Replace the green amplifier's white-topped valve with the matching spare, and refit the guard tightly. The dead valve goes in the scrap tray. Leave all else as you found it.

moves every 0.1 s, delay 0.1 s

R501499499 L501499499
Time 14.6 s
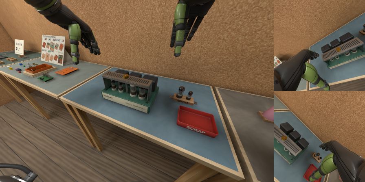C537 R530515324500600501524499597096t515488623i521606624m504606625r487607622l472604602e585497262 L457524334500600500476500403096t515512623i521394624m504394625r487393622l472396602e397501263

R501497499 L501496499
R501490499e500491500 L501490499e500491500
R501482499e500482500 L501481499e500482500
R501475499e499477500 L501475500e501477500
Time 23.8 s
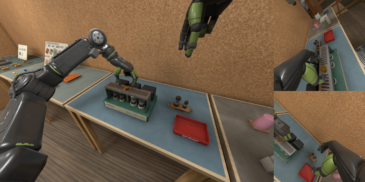C537 R537515320500600501524499597061t515509624i524585626m506585625r490540566l479539560e591498258 L487564349500600500400500504052t515487624i523420625m506420625r490460566l479461560e411549313

hold
hold
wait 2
R501498498 L501498498
R501498497
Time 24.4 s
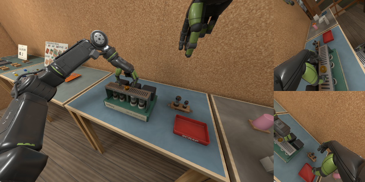C537 R537515320500600501524499597061t515509624i524585626m506585625r490540566l479539560e591498258 L488564349500600500400500507052t515487624i523420625m506420625r490460566l479461560e412549314

L501498498
R501499498
hold
hold
L500506499t500495500i500505500m500504500
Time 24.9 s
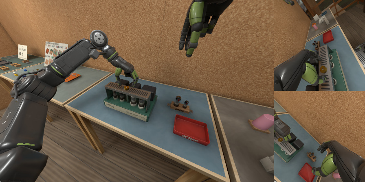C537 R537515320500600501524499597061t515509624i524585626m506585625r490540566l479539560e591498258 L488564349500600500400500507052t515487624i523420625m506420625r490460566l479461560e412549314

L499512500
L499512500t500495500m500504500
L500507500t500496500i500504500m500504500
L501503499t500496500i500504500m500504500
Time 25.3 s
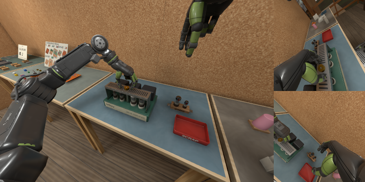C537 R537515320500600501524499597061t515509624i524585626m506585625r490540566l479539560e591498258 L487569350500600500400500507043t515482624i523425625m506424625r490460566l479461560e411551313

Li500504500m500504500
Lt500497500i500504500m501504500
Lt500496500i500504500m501504500
Li500504500m500504500
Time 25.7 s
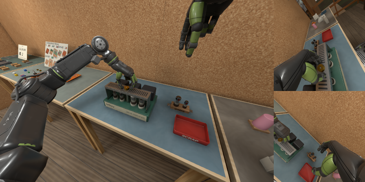C537 R537515320500600501524499597061t515509624i524585626m506585625r490540566l479539560e591498258 L487569350500600500400500507034t515479624i523430625m506429625r490460566l479461560e410552313

Lt500496500i500504500m500504500
Lt500496500i500504500m500504500
Lt500496500i500504500m500504500
Lt500496500i500504500m500504500
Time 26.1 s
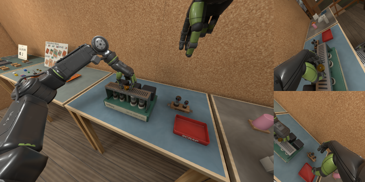C537 R537515320500600501524499597061t515509624i524585626m506585625r490540566l479539560e591498258 L487569350500600500400500507026t515475624i523434625m507434625r490460566l479461560e411552313

L500500499501497500500t500495500i500504500m500502500
L500500499501485500500t500494499i500502500
L500500499500471500500t502481494i499508497m499508496r500499498l500500498
L500500499500464499500t504469487i498514494m499515493r500500497l501500497
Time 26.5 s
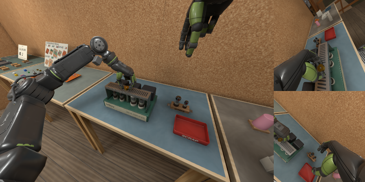C537 R537515320500600501524499597061t515509624i524585626m506585625r490540566l479539560e591498258 L487569350500600500400500492022t514473625i524437625m507435625r490460566l479461560e409551312

L500499499501462499500t505466485i497516494m499517492e484491488
L501499499501463500500t505466486i497517494m499518493r500500497l501499497
L501499499500463500500t505467486m499518492r500500497
L501499499500463500500r500500497l500500498
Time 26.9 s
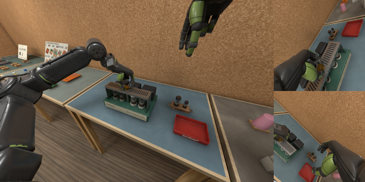C537 R537514320500600501524499597061t515509624i524585626m506585625r490540566l479539560e591498258 L487569350500600500419500441019t515470624i524437625m505437625r490460562l479460556e403548308

L500499499500463500500r500500497l500500498
L500499499500463500500
L501499499500463500500i497518493r500499497l500499498e517485508
L501499499500462500500
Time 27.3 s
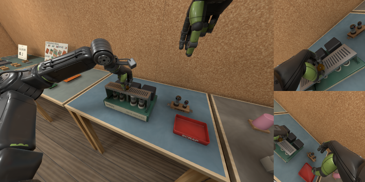C537 R537515320500600501524499597061t515509624i524585626m506585625r490540566l479539560e591498258 L487569350500600500456500410018t516470624i524437625m505437625r490460559l479460554e406544309

L500499499501465500500
L500498499501478500500r500499498l500499498
L500498499500492500500
hold
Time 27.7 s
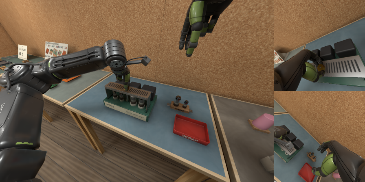C537 R537515320500600501524499597061t515509624i524585626m506585625r490540566l479539560e590498258 L487569350500600500502500400018t516471624i523437625m505437625r490459557l478459552e414539313

Lt502467485r499498499
Lt501474490i498514495m501512494r499499500
Lt500491498i499505499m500504499r500500501
L500497499t500501500i500499500m500499500r501501500
Lt500503500i500497500m499497500
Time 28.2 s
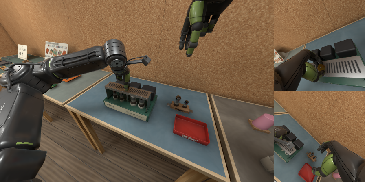C537 R537515320500600501524499597061t515509624i524585626m506585625r490540566l479539560e591498258 L487569350500600500502500400020t517472624i523436625m505437625r490458556l478458551e414538313

L500497498500504500500t500504500i500495500m500495500
L500497498500523500500t499515500i500484500m500484500r500501504l500501504
L500499498499544500500i500487500m501486500r499501504l500501503e472513487
L499500499500553500500t499509500m501491500r499501507l501502506
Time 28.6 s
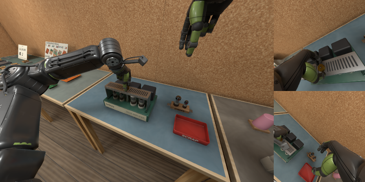C537 R537515320500600501524499597061t515509624i524585626m506585625r490540566l479539560e590498258 L487568350499600500479500402040t516481624i523425626m505426625r491459558l478459553e411540312

L500499500500554500500t499502500m501498500l500500503
L501500500500553500500r500501503l500500503
L501500500500553499500m501500500r500500502l500500502
L501499499500554500500r500500502
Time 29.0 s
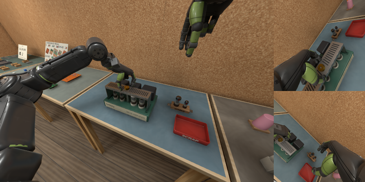C537 R537515320500600501524499597061t515509624i524585626m506585625r490540566l479539560e591498258 L487569350499600500415499447051t515486624i523420625m506421625r490460564l478460557e404547308

L501499499500553500500
L507499499500537500500r500500502l500500501
L514500500500516500500
L515499495e510496505
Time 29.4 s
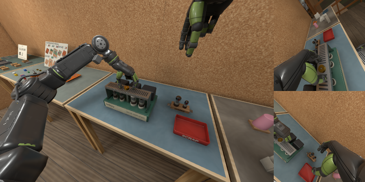C537 R537515320500600501524499597061t515509624i524585626m506585625r490540566l479539560e591498258 L489569350500600500400500506050t515486624i523420625m506421625r490460566l478460559e411551313

L511499489l501501501
L510499488
L512499491t502493500
L515499495t503490500
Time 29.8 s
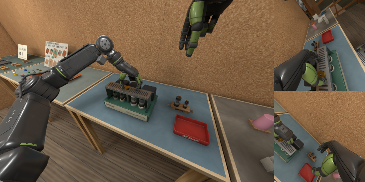C537 R537515320500600501524499597061t515509624i524585626m506585625r490540566l479539560e591498258 L494569347500600500400500507058t514494624i523420625m506421625r490460566l479461560e414550315

L517499499t501487500
L515499505t498484499
L511499509t494483499
L504499512t490488499
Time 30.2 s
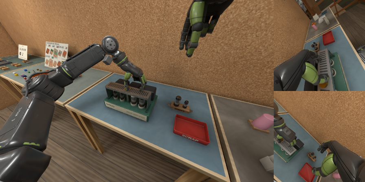C537 R538515320500600501524499597061t515509624i524585626m506585625r490540566l479539560e591498258 L499569348499600499400499507050t524486624i523420625m506421625r490460566l479461560e417550317

L498500513t489494499
L493499509t495501500
L489498504t500507501
L488498500t502508501
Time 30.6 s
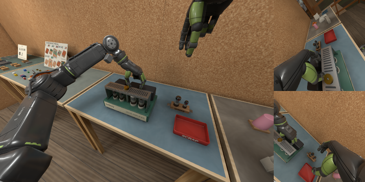C537 R537515320500600500524500597061t515509624i524585626m506585625r490540566l479539560e591498258 L498569352500600499400500507042t513477623i523420625m506421625r490460566l479461560e419550317

L487499497t504511501
L488499492t505513501
L491500488t508512501
L496499486t511509501
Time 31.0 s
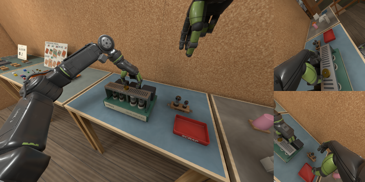C537 R537515320500600500524500597061t515509624i524585626m506585625r490540566l479539560e590498257 L493569352500600500400500507047t508483623i523420625m506421625r490460566l479461560e415550315

L502499486t511503501
L508499489t507499500e499497499
L511499493t501496500
L513499497t497494500
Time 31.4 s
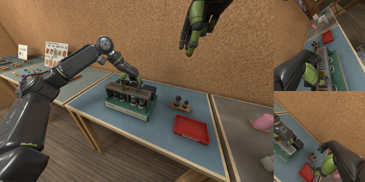C537 R537514320500600501524499597061t515509624i524585626m506585625r490540566l479539560e591498258 L494568347500600500400500507057t520492624i523420625m506421625r490460566l479461560e413550315

L513499501t495493500
L512499505t493491500
L510499509t491489500
L505500512t489490499
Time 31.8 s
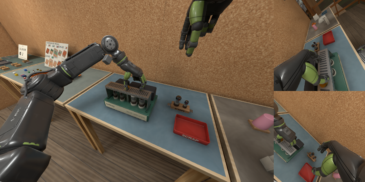C537 R537514320500600501524499597061t515509624i524585626m506585625r490540566l479539560e591498258 L499568348500600499400500507054t525489625i523420625m506421625r490460566l479461560e417549317

L499501514
L492501511t487500499
L488500507t491504500
L486499502t494506501
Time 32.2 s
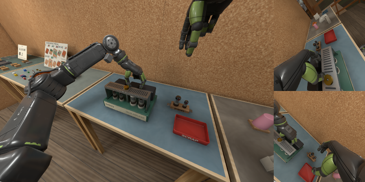C537 R537515320500600500524500597061t515509624i524585626m506585625r490540566l479539560e590498258 L498568352500600500400500507042t514477623i523420625m506421625r490460566l479461560e418549317

L486498498t498507501
L485498493t501506501
L485499490t504505500
L490499492t506503500
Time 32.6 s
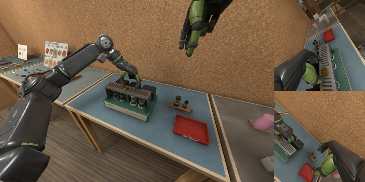C537 R537514320500600501524499597061t515509624i524585626m506585625r490540566l479539560e591498258 L492568352500600500400500507049t507485624i523420625m506421625r490460566l479461560e415550315

L496499496t506500500
L500499499500500500500
hold
hold
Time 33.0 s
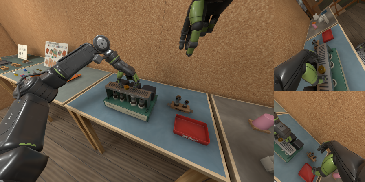C537 R537514320500600501524499597061t515509624i524585626m506585625r490540566l479539560e591498258 L489568350500600500400500507051t514487624i523420625m506421625r490460566l479461560e412551314

L501499498
L504499496
L510499493
L515499490
L515498491e503496501
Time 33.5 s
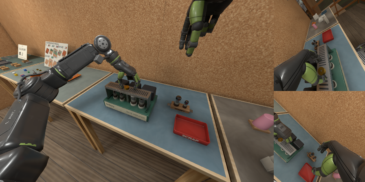C537 R537514320500600501524499597061t515509624i524585626m506585625r490540566l479539560e591498258 L490568349500600500400500507051t515486624i523420625m506421625r490460566l479461560e413551314

L514498493t501493500
L515498497t501489500
L516499502t500485500
L514499507t496483500
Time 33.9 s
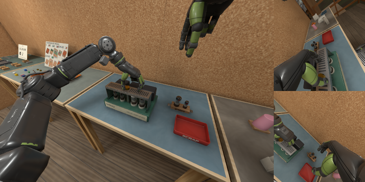C537 R537515320500600501524499597061t515509624i524585626m506585625r490540566l479539560e592498258 L495569346499600500400499507061t517496624i523420625m506421625r490460566l479461560e415550315

L508499511t492483499
L501500514t489488499
L495500512t490496499
L490499507t495502500
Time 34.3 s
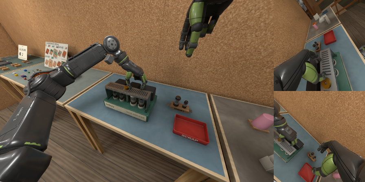C537 R537515320500600501524499597061t515509624i524585626m506585625r490540566l479539560e591498258 L499569350500600500400500507043t518479624i523420625m506421625r490460566l479461560e418550318

L488498502t500507501
L488498498t503509501
L489499495t505512501
L490499491t507512501
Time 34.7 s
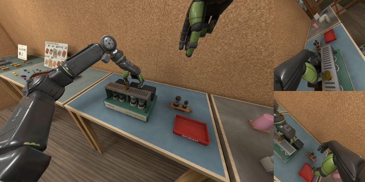C537 R537515320500600501524499597061t515509624i524585626m506585625r490540566l479539560e591498257 L495569352500600500400500507040t510476623i523420625m506421625r490460566l479461560e417550316

L494499487t509510501
L499499485t511505501
L505498486t510501500
L510498490t506497500
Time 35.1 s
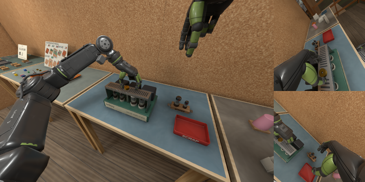C537 R537515320500600501524499597061t515509624i524585626m506585625r490540566l479539560e591498257 L492569349500600500400500507057t515492624i523420625m506421625r490460566l479461560e414551314

L512499495t503496500
L513500500t500495500
L513499503t497494500
L511499506t495492500
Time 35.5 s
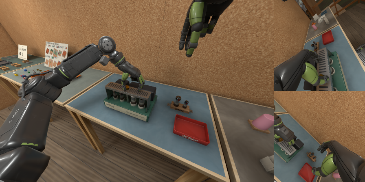C537 R537515320500600501524499597061t515509624i524585626m506585625r490540566l479539560e591498258 L496569347500600500400500507057t523492624i523420625m506421625r490460566l479461560e415551316

L507499510t493491500
L502499512t488493500
L496500512t486497500
L490500510t486502500e495498497
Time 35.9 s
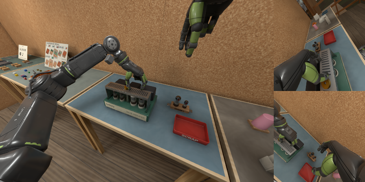C537 R537515320500600501524499597061t515509624i524585626m506585625r490540566l479539560e591498259 L499569349500600499400500506047t526483624i523420625m506421625r490460566l479461560e419550318

L485500506t489506500
L484499500t493509500
L486499495t498511501
L490500491t502509501
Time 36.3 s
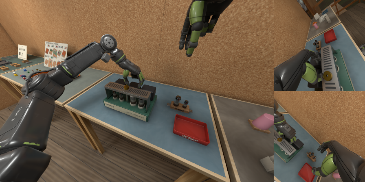C537 R537515320500600500524500597061t515509624i524585626m506585625r490540566l479539560e590498258 L496568352500600500400500507042t509477623i523420625m506421625r490460566l479461560e416549316

L495499488t505508501
L500499487t508505501
L505498488t509501501
L509498490t510497501
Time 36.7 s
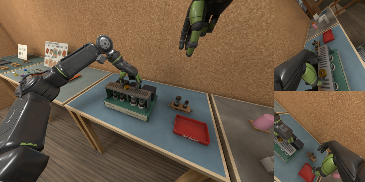C537 R537514320500600501524499597061t515509624i524585626m506585625r490540566l479539560e591498257 L492568349500600500400500507056t507492624i523420625m506421625r490460566l479461560e413550314

L512498493t509493500
L515499498t506490500
L515499502t502487500
L513499507t497486500
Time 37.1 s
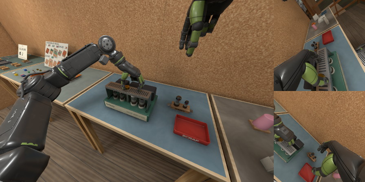C537 R537514320500600501524499597061t515509624i524585626m506585625r490540566l479539560e591498258 L495568346499600500400500507060t519496624i523420625m506421625r490460566l479461560e415550316

L508499511t494487499
L502499512t492490499
L496499512t490496499
L490499509t489501500
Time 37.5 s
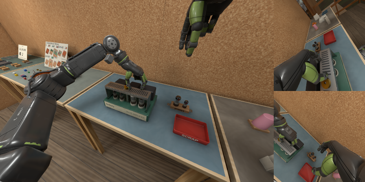C537 R537515320500600501524499597061t515509624i524585626m506585625r490540566l479539560e590498258 L499568350500600500400500507043t523478623i523420625m506421625r490460566l479461560e419550318

L486499505t490506501
L485500501t492510501
L484500497t497513502
L482500492t501514502
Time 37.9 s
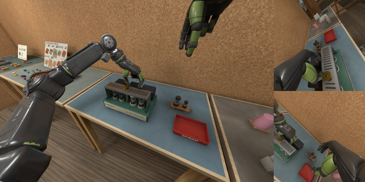C537 R537515320500600501524500597061t515509624i524585626m506585625r490540566l479539560e590498258 L495568352500600500400500507039t509474623i523420625m506421625r490460566l479461560e417550316

L484500490t504513501
L491499493t507508501
Lt505500500
Lt503496500
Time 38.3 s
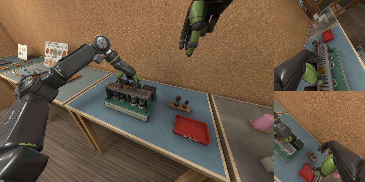C537 R537514320500600501524499597061t515509624i524585626m506585625r490540566l479539560e591498258 L489568350500600500400500507054t512490624i523420625m506421625r490460566l479461560e412551314

hold
hold
L508498494e501496500
L514497489
